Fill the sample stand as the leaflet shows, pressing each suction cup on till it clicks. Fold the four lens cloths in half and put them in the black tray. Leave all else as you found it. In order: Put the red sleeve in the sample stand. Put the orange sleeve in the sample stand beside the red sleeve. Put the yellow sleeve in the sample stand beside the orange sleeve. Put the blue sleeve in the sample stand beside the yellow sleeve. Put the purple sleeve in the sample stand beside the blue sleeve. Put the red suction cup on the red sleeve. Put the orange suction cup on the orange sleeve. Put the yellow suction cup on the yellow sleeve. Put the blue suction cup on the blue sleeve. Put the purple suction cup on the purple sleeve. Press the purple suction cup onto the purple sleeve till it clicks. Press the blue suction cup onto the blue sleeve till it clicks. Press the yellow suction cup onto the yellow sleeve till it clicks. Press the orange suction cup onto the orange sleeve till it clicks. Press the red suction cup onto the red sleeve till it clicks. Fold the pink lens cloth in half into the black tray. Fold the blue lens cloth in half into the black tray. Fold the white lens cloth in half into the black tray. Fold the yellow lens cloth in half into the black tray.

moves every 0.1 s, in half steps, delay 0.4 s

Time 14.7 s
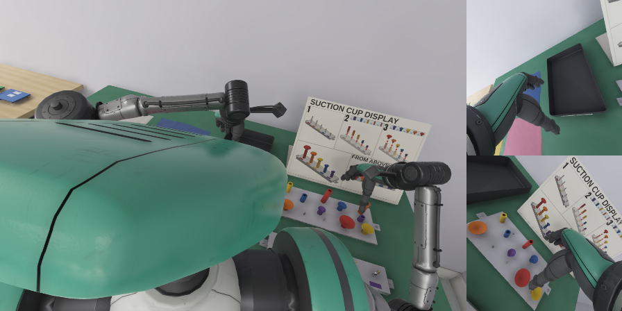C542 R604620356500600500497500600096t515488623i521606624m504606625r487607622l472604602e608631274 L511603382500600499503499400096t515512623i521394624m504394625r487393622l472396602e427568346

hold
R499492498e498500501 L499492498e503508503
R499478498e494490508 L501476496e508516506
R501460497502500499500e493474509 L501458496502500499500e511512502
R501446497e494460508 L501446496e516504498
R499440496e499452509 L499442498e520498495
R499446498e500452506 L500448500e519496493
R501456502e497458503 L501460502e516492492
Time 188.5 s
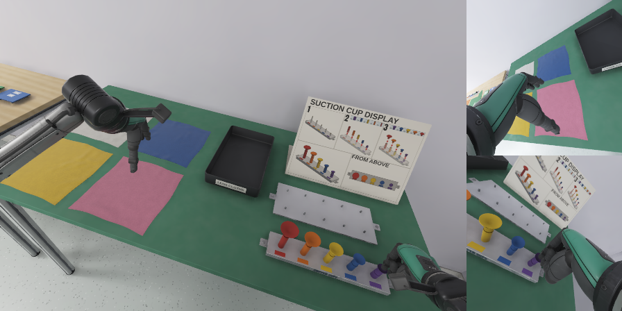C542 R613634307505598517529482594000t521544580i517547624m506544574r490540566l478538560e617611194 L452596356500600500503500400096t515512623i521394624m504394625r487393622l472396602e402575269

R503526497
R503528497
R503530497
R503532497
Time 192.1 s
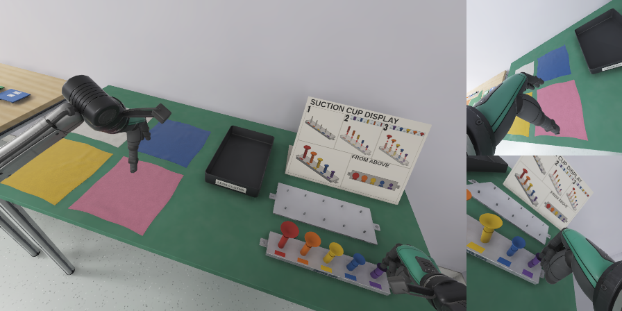C542 R612635308506598521528479593000t521544580i517551625m506544574r490540566l478538560e616613193 L452596356500600500503500400096t515512623i521394624m504394625r487393622l472396602e402575269

R499492498
R500484500i500498499
R500476500i499502501
R500476500i499504502
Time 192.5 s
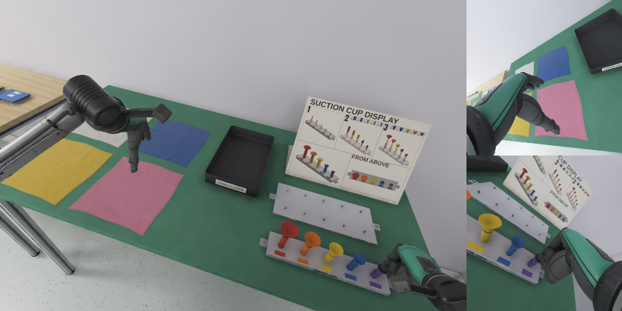C542 R613634307505598520529479594000t521544580i517547624m506544574r490540566l478538560e616613193 L452596357500600500503500400096t515512623i521394624m504394625r487393622l472396602e402575269

R500484500
R500492500
hold
hold
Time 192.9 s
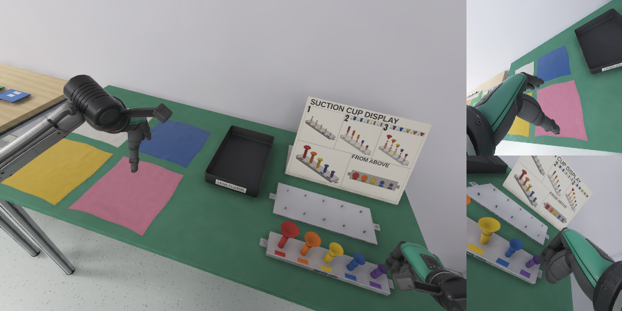C542 R613631307505598519529480594000t521544580i518545624m506544574r490540566l478538560e617612194 L452596357500600500503500400096t515512623i521394624m504394625r487393622l472396602e402575269

hold
Rt500501502i499505501
Rt499499517i498519505m499501512
Rt497482538i499537505m499509532
Rt495453540i503547501m499537546
Rt496450524i507540497m501559536l501501500
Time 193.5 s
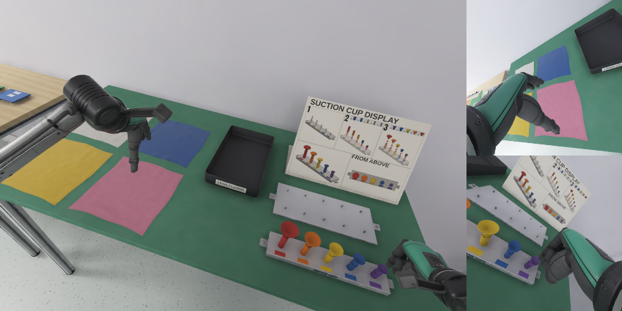C542 R613629307505598519529480594000t521544580i517546624m506544574r490540566l478538560e617612195 L452596357500600500503500400096t515512623i521394624m504394625r487393622l472396602e402575269

Rt497463504i506524496m501543517
Rt499484497i504512496m501527501
Ri502505498m501511498
Rm500507499
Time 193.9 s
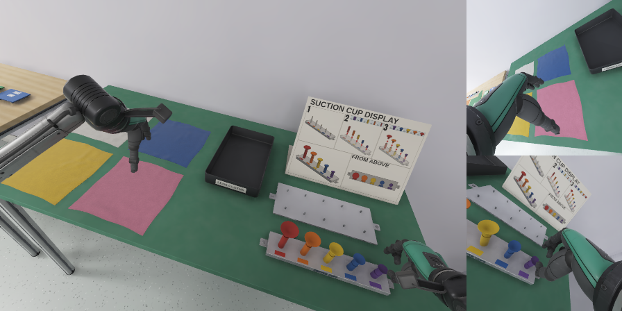C542 R613629307505598519529480594048t517514624i518588628m505566618r490540566l478538560e617612195 L452596357500600500503500400096t515512623i521394624m504394625r487393622l472396602e402575269

hold
hold
hold
R500500500498500501500t500508501i500493501m500497500
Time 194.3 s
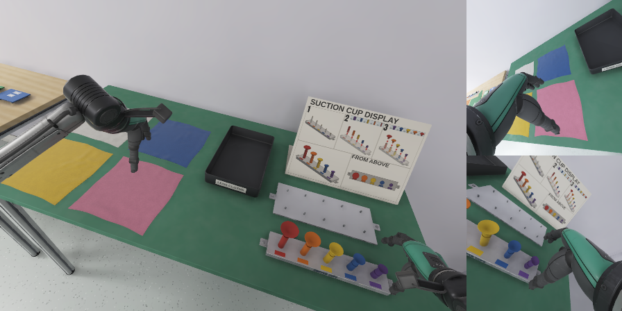C542 R613629307505598519529480594096t515488623i524605624m506605625r490540566l479539560e617612195 L452596357500600500503500400096t515512623i521394624m504394625r487393622l472396602e402575269

R500502500494500502500t500510501i500490501m500494500
R499504503490500501500t500509501i500492501
R499504503488500502500t500507500i500493500m500494500
R499504503487500505500t500507500i500494500m500494500
R499504503487500505500t500507500i500494500m500494500
R498502501491500503500t500507500i500494500m500495500
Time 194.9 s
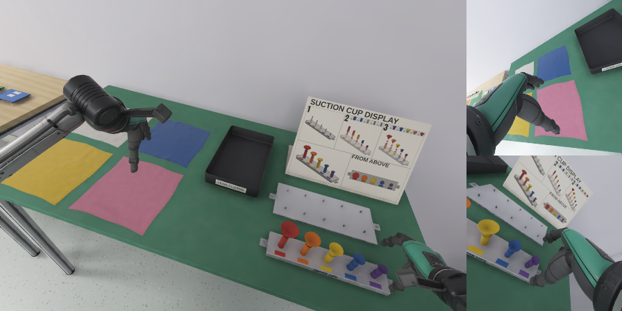C542 R613630307505599516529483594088t515496624i524597625m506602625r490540566l479539560e618611195 L452596357500600500503500400096t515512623i521394624m504394625r487393622l472396602e402575269

R498500501494500502500t500507500i500494500m500495500
R500500500t500506500i500494500m500495500
Rt500505500i500494500m500495500
Rt500504500i500495500m500495500
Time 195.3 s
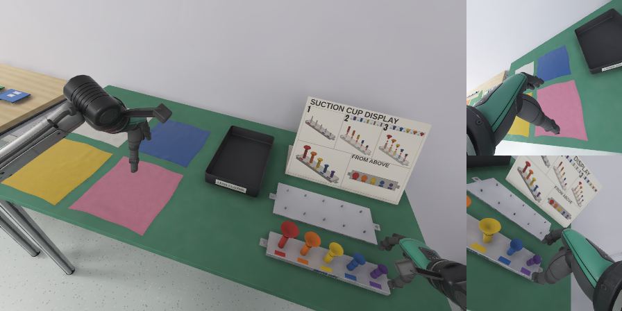C542 R612631307502600507529492595072t515505624i524590625m506595625r490540566l479539560e621608200 L452596357500600500503500400096t515512623i521394624m504394625r487393622l472396602e402575269

Rt500504500i500495500m500495500
Rt500504500i500495500m500495500
Rt500504500i500495500m500495500
Rt500503500i500495500m500495500
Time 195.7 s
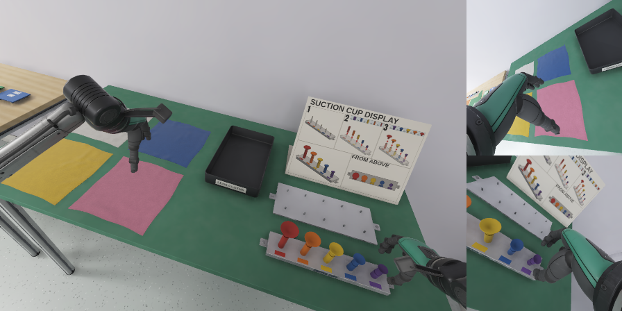C542 R612631307501600506529494595058t515512624i524582625m506589625r490540566l479539560e622607201 L452596357500600500503500400096t515512623i521394624m504394625r487393622l472396602e402575269

Rt500503500i500495500m500495500
Rt500503500i500496500m500495500
Rt500503500i500496500m500495500
Rt500503500i500496500m500495500
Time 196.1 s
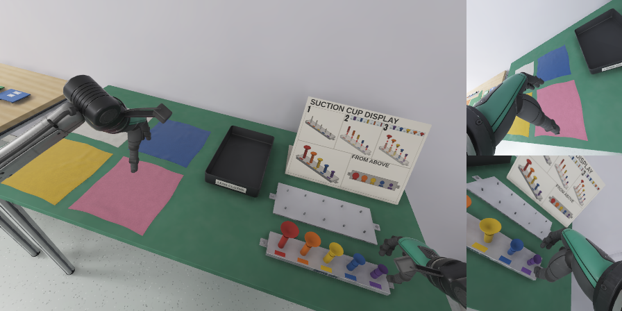C542 R612631307501600506529494595047t515517624i524575625m506582625r490540566l479539560e622607201 L452596357500600500503500400096t515512623i521394624m504394625r487393622l472396602e402575269

Rt500503500i500496500m500495500
Rt500503500i500496500m501495500
Rt500503500i500496500m501495500
Rt500503500i500496500m500495500
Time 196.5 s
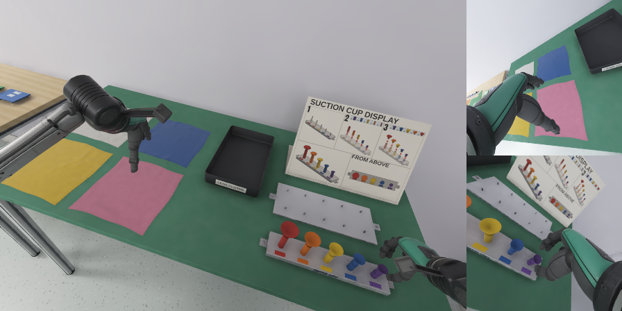C542 R612631307501600506529494595038t515520624i524570625m506576625r490540566l479539560e622607201 L452596357500600500503500400096t515512623i521394624m504394625r487393622l472396602e402575269

Rt500503500i500496500m500495500
Rt500504500i500496500m500495500
Rt500504500i500496500m500495500
Rt500504500i500495500m500495500
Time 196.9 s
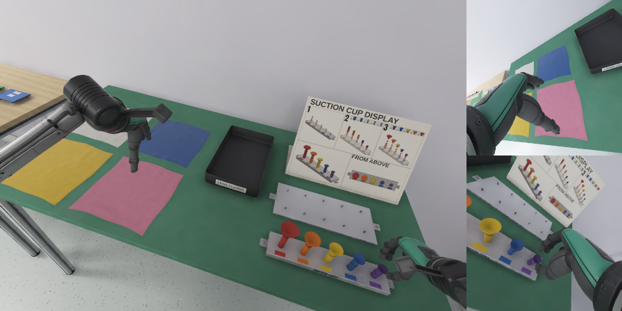C542 R612631307501600506529494595029t515524624i524565625m507569625r490540566l479539560e622607201 L452596357500600500503500400096t515512623i521394624m504394625r487393622l472396602e402575269

Rt500504500i500495500m500495500
Rt500504500i500495500m500495500
Rt499504500i500495500m500495500
Rt499504500i500495500m500495500
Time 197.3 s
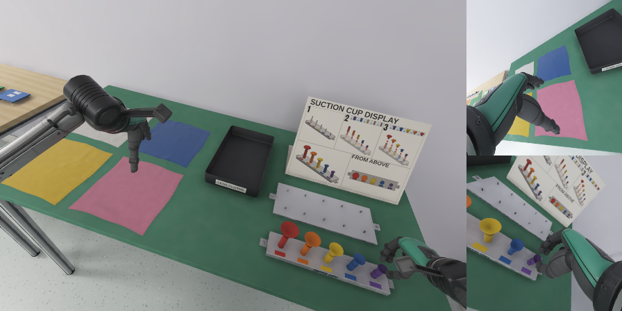C542 R612631307501600506529494595019t515528624i524560625m506563625r490540566l479539560e622607201 L452596357500600500503500400096t515512623i521394624m504394625r487393622l472396602e402575269

Rt500504500i500496500m500495500
Rt500504500m500495500
Rt500504500m500496500
Rt500504500
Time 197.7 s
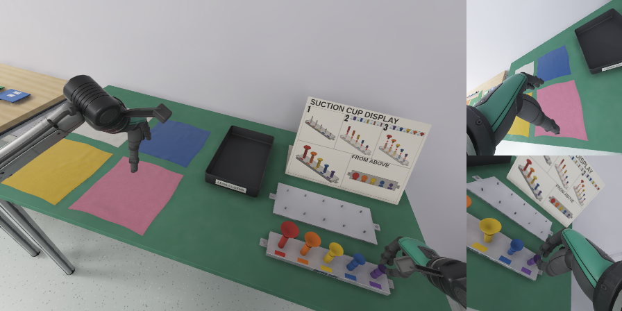C542 R612631307501600506529494595007t515533624i524553626m506557625r490540566l479539560e622607201 L452596357500600500503500400096t515512623i521394624m504394625r487393622l472396602e402575269

Rt500504500
Rt500504500
Rt500501500i500499500m500499500
Rt501507497i499496498m499496498r500501499l500500499
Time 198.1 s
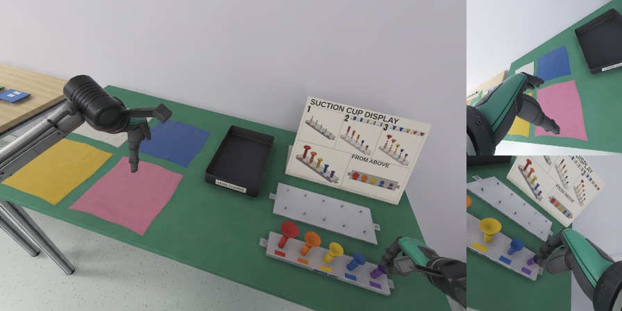C542 R612631307501600506529494595000t515538624i524550626m506551625r490540566l479539560e622607201 L452596357500600500503500400096t515512623i521394624m504394625r487393622l472396602e402575269

Rt501513495i498493497m499494496r500500497l501500497
hold
R500502500t500503500i499499500m500499500r500500497l501501497
Rm500499500r500500497l501500497
R500506500r500501497l500500498
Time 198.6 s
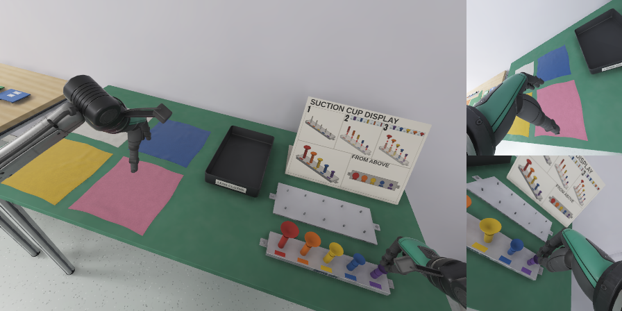C542 R612631307501600506529494595000t515540624i524550625m506550625r490540565l478539560e622607201 L452596357500600500503500400096t515512623i521394624m504394625r487393622l472396602e402575269

R499508498t501503499l500501498
R499508498t501502499i500498499m500499499r500501500l500501500
R500508500r500501501l500500501
R500508500t500503499m500498499
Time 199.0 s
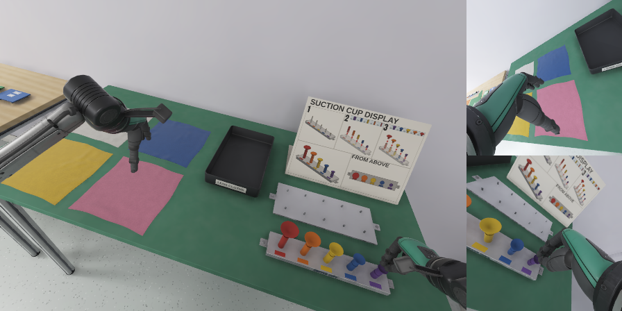C542 R612631308501600506529494595000t515541624i523550626m506550625r490540561l479540556e622607201 L452596357500600500503500400096t515512623i521394624m504394625r487393622l472396602e402575269

R500510500
R500510500l501500500
R500500500t501509497i498495498m500496498
Rt502515494i498493497m499493496r500500498l500500498
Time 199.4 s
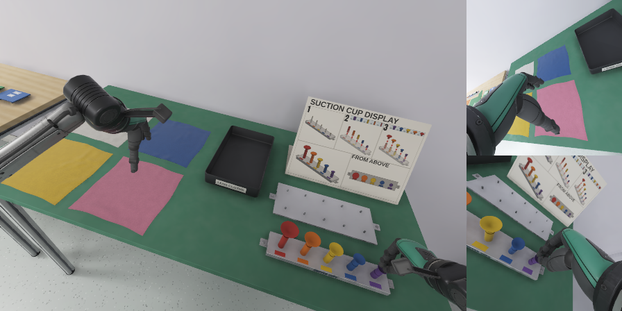C542 R612633307501600506529494595000t515541624i524550625m506550625r490541560l478540555e621608200 L452596357500600500503500400096t515512623i521394624m504394625r487393622l472396602e402575269

Rt502516494i498492497r500501497
Rm499493496l500501498
R499498498r500501498l501501498
Rt501513494i497493497m500494497r500501498l501501498
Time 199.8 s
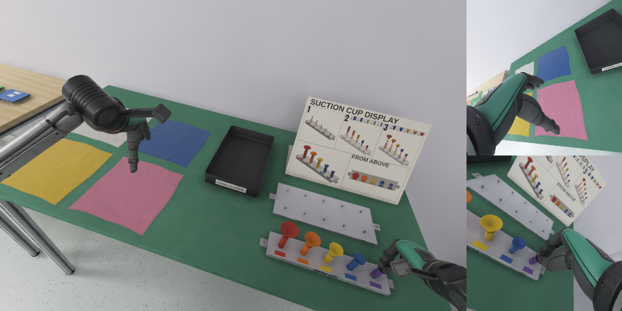C542 R612633307501600506529494595000t515542624i524550625m506550625r490541561l479540556e621608200 L452596356500600500503500400096t515512623i521394624m504394625r487393622l472396602e402575269

R500502500t500505498i499497499m500497499r500501498l500501498
R500508500t500500499i500500499m500500501
R500512500t500500499m499500500r500500501l500500501
R502516499t501506497i499497498m500497498r500499502l501499502
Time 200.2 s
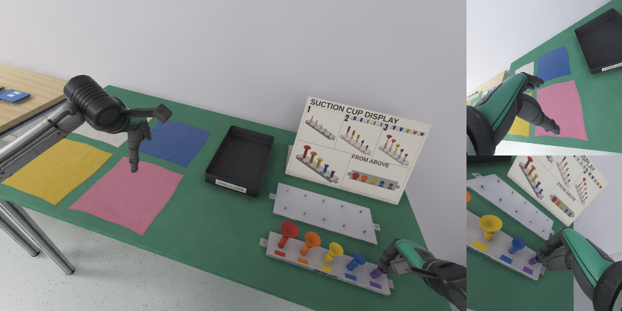C542 R612633307501600506529494595000t515544623i524549625m505549624r490542558l478541553e621608200 L452596357500600500503500400096t515512623i521394624m504394625r487393622l472396602e402575269

R502518499t502513496i498493498m500494497
R502520499t502514495i497493498m500493497r499500500l500500499
R502522499t502514495i497492497r499501498
hold
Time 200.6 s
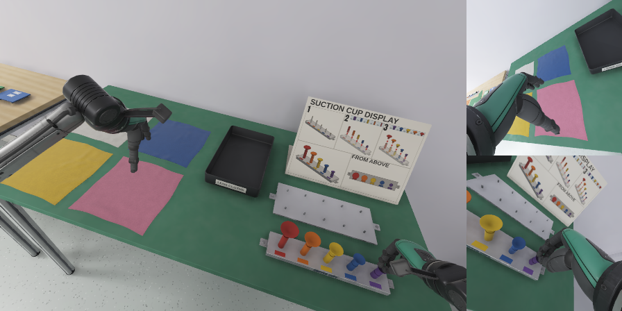C542 R612634307502600506529493595000t515542623i524550625m505550625r490543556l478542552e621608200 L452596356500600500503500400096t515512623i521394624m504394625r487393622l472396602e402575269

R502524499m500494497
hold
Rl500500499
hold
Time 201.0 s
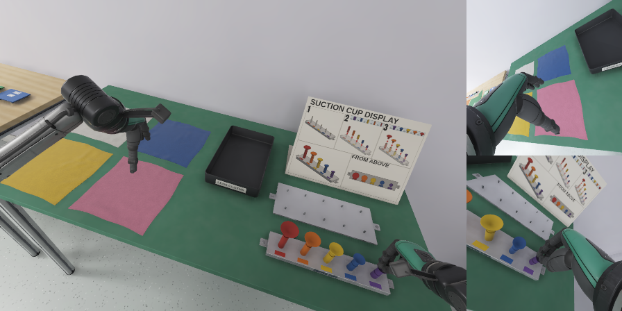C542 R612634307502600507529493595000t515544623i524549625m505549624r490543557l478541552e621608200 L452596356500600500503500400096t515512623i521394624m504394625r487393622l472396602e402575269

hold
hold
R503508501t502513495
R503510501
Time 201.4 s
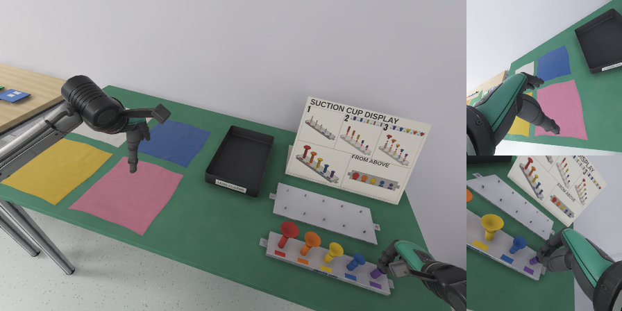C542 R612634307502600507529493595000t515544623i524549625m505548624r490543556l478542551e621608200 L452596356500600500503500400096t515512623i521394624m504394625r487393622l472396602e402575269

R501502502496502499500t502512495i498494497
R498490501t502511496m500495497
R493480505
R487474507
R471480508498500501500t501511496i497494498
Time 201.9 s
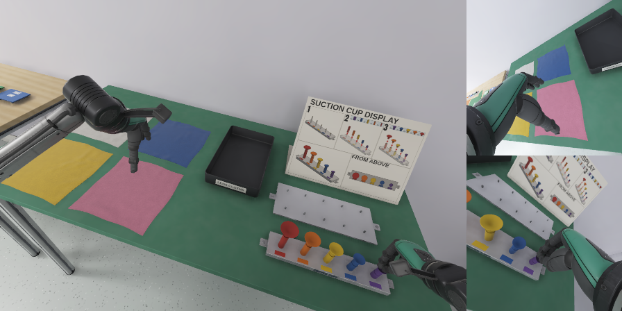C542 R612634307501600506529494595000t515544623i524549625m505548624r490543556l478541551e621608200 L452596356500600500503500400096t515512623i521394624m504394625r487393622l472396602e402576269

R459490510
R452496515
R452500515
R460504512
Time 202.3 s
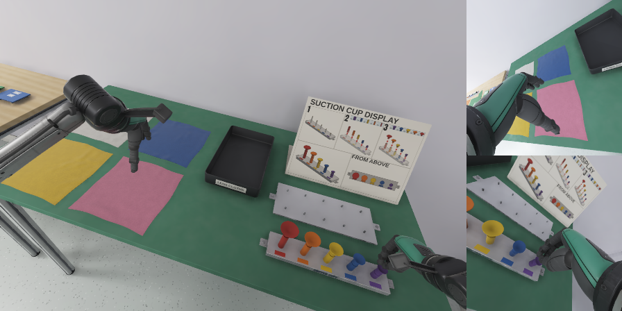C542 R610630308502600505530495595000t515544623i524550625m506549625r490543556l478541551e622607203 L452596357500600500503500400096t515512623i521394624m504394625r487393622l472396602e402575269

R473508507t501503499i500496499m500498499r500501498l500501499e509484514
R484508503t501500500i500498499m500499500r501500500l501500501e506488506
R491506503i500498499m499500500r500499502l501499502
R496504501t501503499i499497499m500498499r500498504l501499504
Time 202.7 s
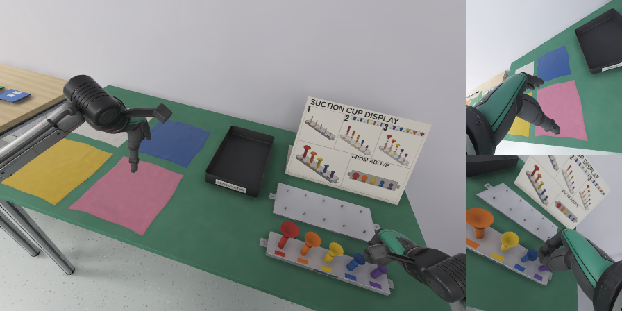C542 R600630311502600503530496595000t515544623i523551625m506549625r490543556l478541551e625603209 L452596357500600500503500400096t515512623i521394624m504394625r487393622l472396602e402575269

Rt501509497i498494498m500495498l501499502
Rt501512496i498493497m500494497r500500499
Rr500501498l500501498
Rr500501498l500501498
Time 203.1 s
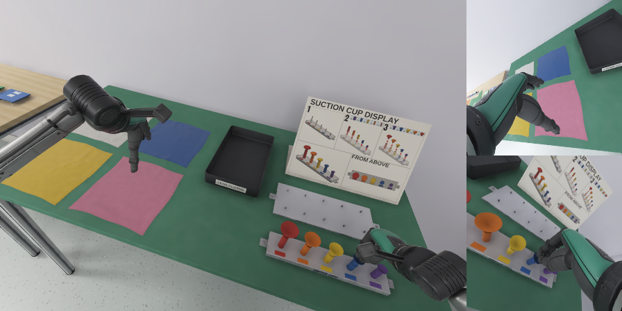C542 R597631312502600504530496595000t515543624i524551625m505550625r490542557l478541552e627600211 L452596356500600500503500400096t515512623i521394624m504394625r487393622l472396602e402575269

Rt501510496r500501498
Rt501509496
hold
Rt501510496
hold
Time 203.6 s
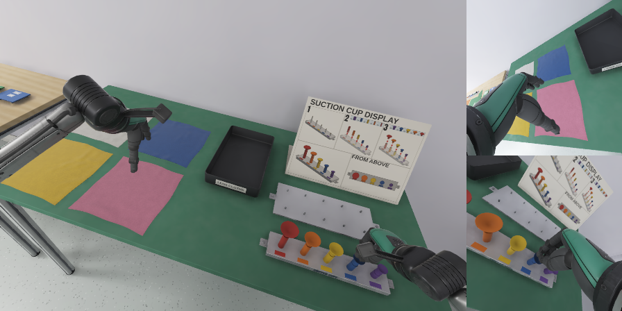C542 R597631312502600504530496595000t515545623i524550625m506549625r490543557l478541552e627600212 L452596356500600500503500400096t515512623i521394624m504394625r487393622l472396602e402575269

hold
R500508500
R500514500
R499518498
R499520498
R500522500
R500522500
R500524500
